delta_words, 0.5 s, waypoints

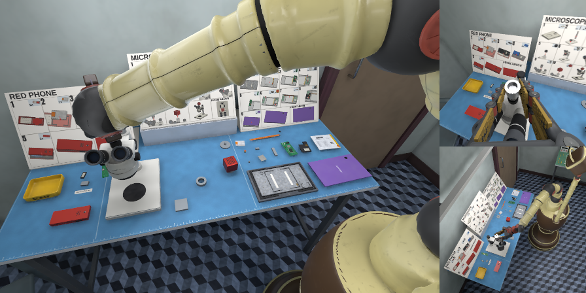R -302 384 480, -41 63 66, 85 -1 53, 33. Base. Camera 695, 1 69 72, 100 -1 0

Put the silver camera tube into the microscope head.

R left 1 down 10 tipaway 0 close 9 B500500500
